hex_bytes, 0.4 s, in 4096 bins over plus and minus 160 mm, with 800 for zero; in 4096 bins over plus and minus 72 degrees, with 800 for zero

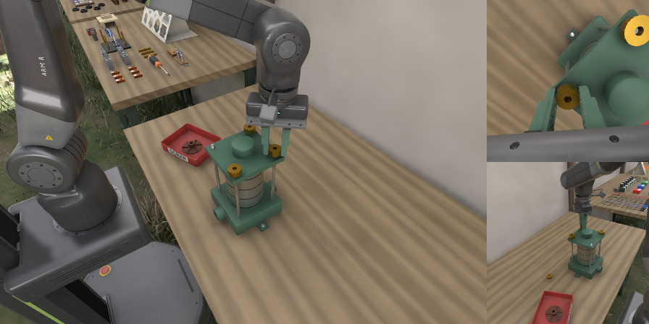R 51 386 436, 0 100 0, -98 0 18, 26. Camera 604, -3 70 72, 100 4 0

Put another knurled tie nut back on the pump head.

8008008107FF7FED6F9F7
